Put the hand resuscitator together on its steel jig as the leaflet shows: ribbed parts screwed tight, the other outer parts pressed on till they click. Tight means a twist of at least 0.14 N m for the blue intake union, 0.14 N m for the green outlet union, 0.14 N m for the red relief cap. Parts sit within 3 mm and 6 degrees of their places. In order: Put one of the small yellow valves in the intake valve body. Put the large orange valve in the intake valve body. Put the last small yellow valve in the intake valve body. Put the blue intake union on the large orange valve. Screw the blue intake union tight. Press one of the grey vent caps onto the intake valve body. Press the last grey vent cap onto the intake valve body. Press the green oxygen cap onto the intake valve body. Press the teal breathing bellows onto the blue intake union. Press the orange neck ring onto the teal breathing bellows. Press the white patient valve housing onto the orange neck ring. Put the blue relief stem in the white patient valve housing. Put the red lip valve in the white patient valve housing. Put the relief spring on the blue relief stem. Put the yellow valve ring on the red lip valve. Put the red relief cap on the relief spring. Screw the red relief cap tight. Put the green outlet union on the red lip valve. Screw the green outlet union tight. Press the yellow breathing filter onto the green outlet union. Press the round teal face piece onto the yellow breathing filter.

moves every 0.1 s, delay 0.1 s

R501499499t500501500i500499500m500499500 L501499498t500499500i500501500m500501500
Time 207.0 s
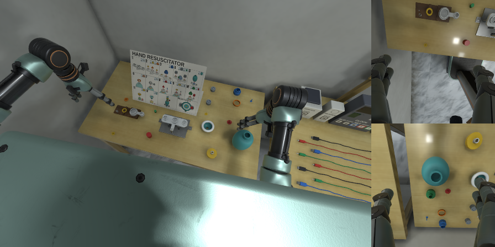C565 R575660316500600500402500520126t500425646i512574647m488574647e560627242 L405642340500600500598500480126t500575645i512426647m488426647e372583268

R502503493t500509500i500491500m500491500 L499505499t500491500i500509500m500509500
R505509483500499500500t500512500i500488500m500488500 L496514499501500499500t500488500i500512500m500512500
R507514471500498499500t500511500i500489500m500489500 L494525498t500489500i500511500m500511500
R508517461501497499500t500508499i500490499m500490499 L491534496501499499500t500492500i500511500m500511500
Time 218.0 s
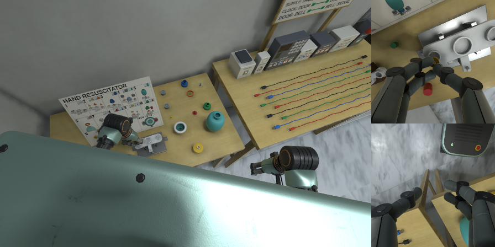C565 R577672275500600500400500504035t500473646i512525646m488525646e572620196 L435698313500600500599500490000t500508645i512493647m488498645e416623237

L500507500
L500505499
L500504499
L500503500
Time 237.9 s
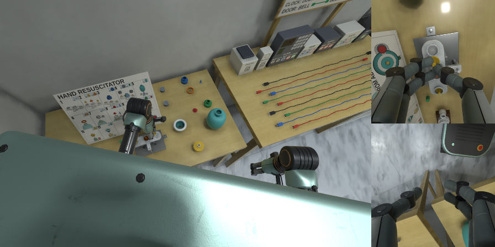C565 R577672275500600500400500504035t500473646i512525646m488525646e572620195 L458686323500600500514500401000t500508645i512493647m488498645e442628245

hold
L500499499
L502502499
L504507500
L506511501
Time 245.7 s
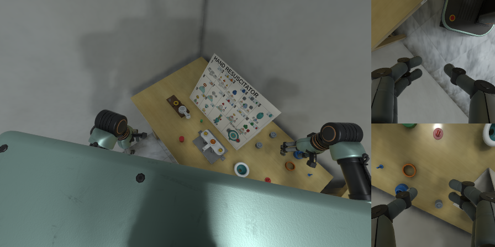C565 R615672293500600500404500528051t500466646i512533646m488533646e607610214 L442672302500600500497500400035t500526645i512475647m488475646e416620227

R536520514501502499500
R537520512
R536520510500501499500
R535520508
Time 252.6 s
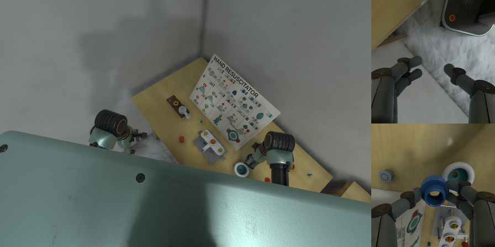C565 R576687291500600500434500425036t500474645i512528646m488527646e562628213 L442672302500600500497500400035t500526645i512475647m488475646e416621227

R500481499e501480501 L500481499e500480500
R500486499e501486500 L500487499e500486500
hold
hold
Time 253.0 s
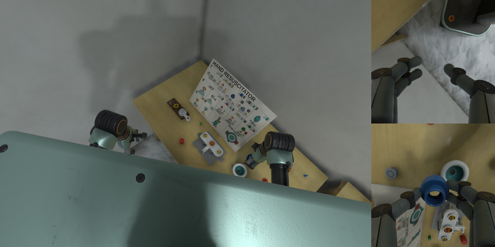C565 R576688291500600500434500425036t500474645i512528646m488527646e562627213 L442672302500600500497500400035t500526645i512475647m488475646e416621227

L500499500
hold
hold
B500500503
B499501512
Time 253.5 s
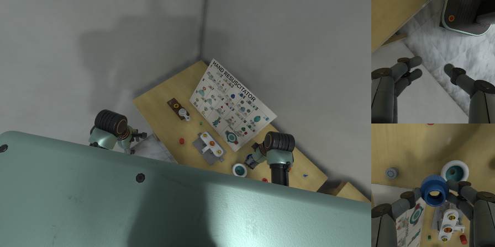C565 R576688291500600500434500425036t500474645i512528646m488527646e562627213 L442672302500600500497500400035t500526645i512475647m488475646e416620227

B499502525
B498504540
B497505553
R499499500 B496506563
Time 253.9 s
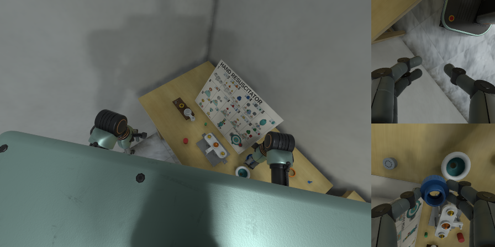C565 R576688291500600500434500425036t500474645i512528646m488527646e561627213 L442672302500600500497500400035t500526645i512475647m488475646e415620227

B496506572
B496506574
B495506575
B496506570
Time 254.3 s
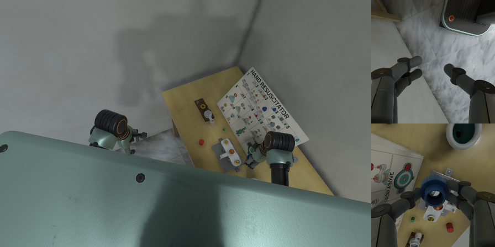C565 R576688291500600500434500425036t500474645i512528646m488527646e562627213 L442672302500600500497500400035t500526645i512475647m488475646e416620227

Rt500527490i500475492 B496505563
B497505553
B498504540
B499502526
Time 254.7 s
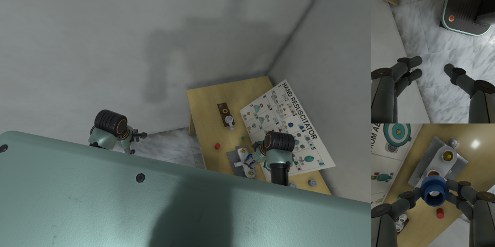C565 R576688291501600500434500425036t500474645i512527646m488527646e562627213 L442672302500600500497500400035t500526645i512475647m488475646e416620227

B499501512
hold
hold
hold
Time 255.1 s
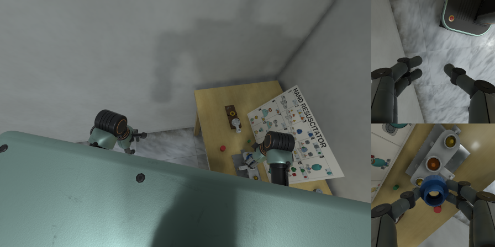C565 R576688291500600500434500425036t500473645i512527646m488526646e562627213 L442672302500600500497500400035t500526645i512475647m488475646e416620227

hold
R504505495
R509512491
R510515489
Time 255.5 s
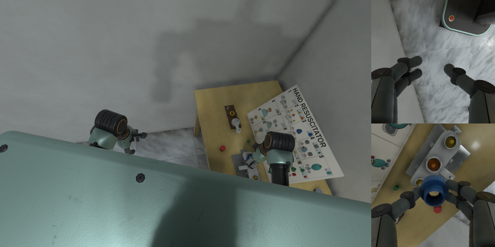C565 R577688291500600500434500425036t500473645i512527646m488526646e563627212 L442672302500600500497500400035t500526645i512475647m488475646e416620227

R509514490
R508514491
R506514494
R503513496
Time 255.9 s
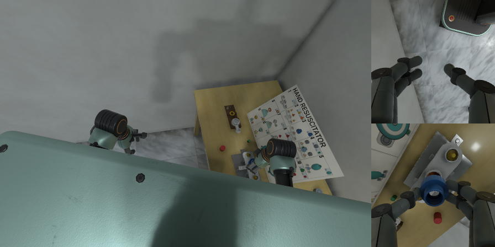C565 R581695287500600500434500425036t500473645i512527646m488526646e567626209 L442672302500600500497500400035t500526645i512475647m488475646e416620227

R500512498
R500510499
R500508500
hold
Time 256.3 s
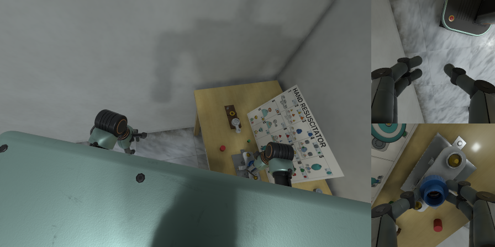C565 R582700286500600500434500425036t500473645i512527646m488526646e567626209 L442672302500600500497500400035t500526645i512475647m488475646e416620227

hold
R500500500500514500500
R500500500500529500500
R500501499500543500500
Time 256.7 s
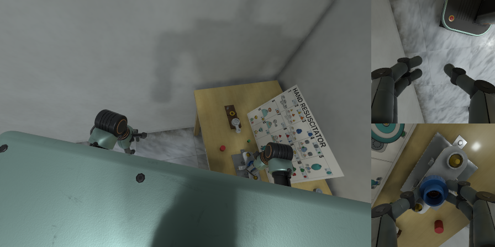C565 R582701286500600500429500430036t500473645i512527646m488526646e567626210 L442672302500600500497500400035t500526645i512475647m488475646e416620227

R500501499501552500500
R500501499500556500500
R500501498500557500500
R500501498500557500500
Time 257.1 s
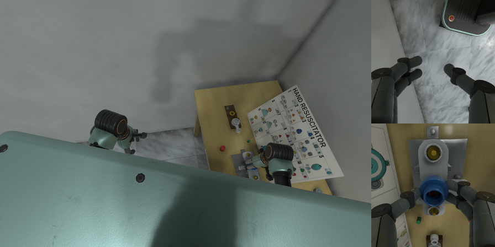C565 R582701286500600500400500492036t500473645i512527646m488526646e567626210 L442672302500600500497500400035t500526645i512475647m488475646e416620227

R500501498500557500500
R499501498500557500500
R499501498500557500500
R499501498500557500500
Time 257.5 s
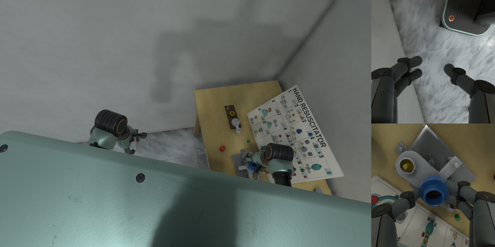C565 R582701286501600501427500568036t500473645i512527646m488526646e567626209 L442672302500600500497500400035t500526645i512475647m488475646e416620227

R499501499500557500500
R498501499500556501500
R498500499500558501500
R498501499500558501500
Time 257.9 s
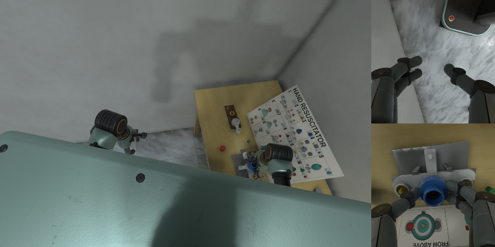C565 R582702285501600501500499600036t500473645i512526646m488526646e567626209 L442672302500600500497500400035t500526645i512475647m488475646e416620227

R498501499500558500500
R498500500500557500500
R498501500500557500500
R498501500500558501500
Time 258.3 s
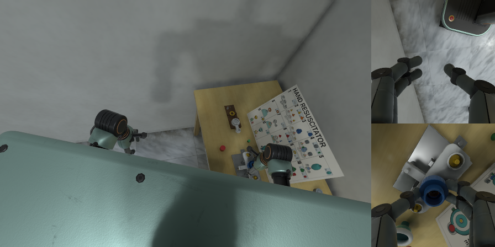C565 R581702285501600500574499567036t500473645i512527646m488526646e566626209 L442672302500600500497500400035t500526645i512475647m488475646e416620227

R498500500500558501500
R499500501500557501500
R499501501500558500500
R499501501501558500500
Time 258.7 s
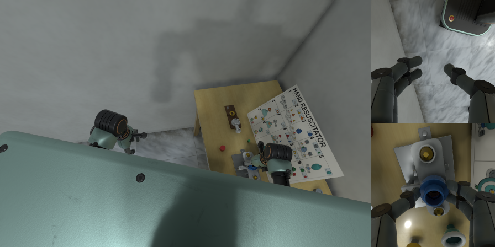C565 R581702286500600500600500490036t500473645i512527646m488526646e566626209 L442672302500600500497500400035t500526645i512475647m488475646e416620227

R499500501501556500500
R500500501500557500500
R500501501500555500500
R500500501501549500500
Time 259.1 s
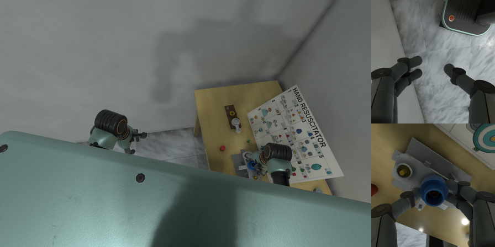C565 R581702286501600500560500420036t500473645i512527646m488526646e566626210 L442672302500600500497500400035t500526645i512475647m488475646e416620227

R500500500501538500500
R500500500500523500500
R500500500500508500500
hold
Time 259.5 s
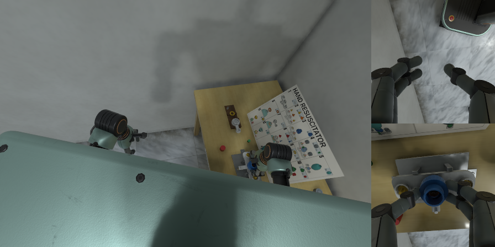C565 R581702286501600500508500400036t500473645i512527646m488526646e566626210 L442672302500600500497500400035t500526645i512475647m488475646e416620227

hold
R500499500t500515496i500488497m500488497
R500498500500498500500t500501500i500499500m500499500
R500498500500492500500t500499500i500501500m500501500
R499499500500483500500t500498500i500502500m500503500
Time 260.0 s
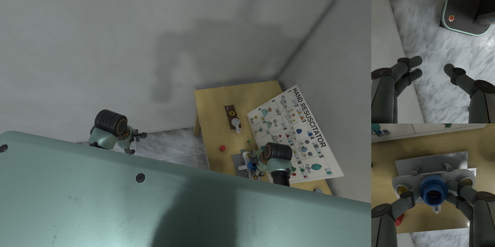C565 R581702286501600500508500400038t500472646i512527647m488526646e566626210 L442672302500600500497500400035t500526645i512475647m488475646e416620227

R499499499500466500500t500497500i500503500m500503500
R499499499500452500500t500495500i500504500m500505500
R500499499500445500500i500504500
R500500499500444500500
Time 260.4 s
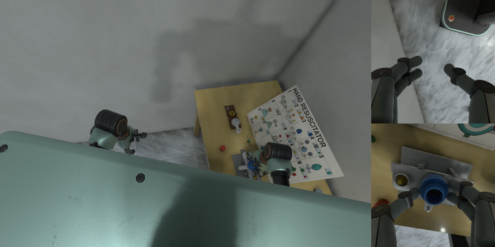C565 R581701286501600500551499414045t500468646i512531647m488530646e566626210 L442672302500600500497500400035t500526645i512475647m488475646e416620227

R500500499500442500500i500501500
R500500498500443500500
R500499498500443500500
R500499498500444500500
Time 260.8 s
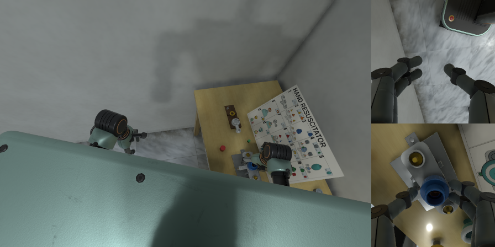C565 R581702286501600500598499480050t500466646i512533647m488533646e566626209 L442672302500600500497500400035t500526645i512475647m488475646e416620227

R500499499500443500500
R501500499500442500500
R501500499500442500500
R501500499499444500500
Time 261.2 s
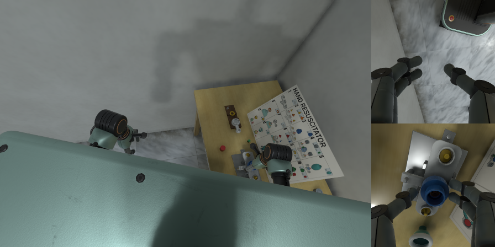C565 R581701285501600501581499559051t500466646i512533647m488533646e566626209 L442672302500600500497500400035t500526645i512475647m488475646e416620227

R501499499499444500500
R501499499500442500500
R500499500500443500500
R500500500500442500500
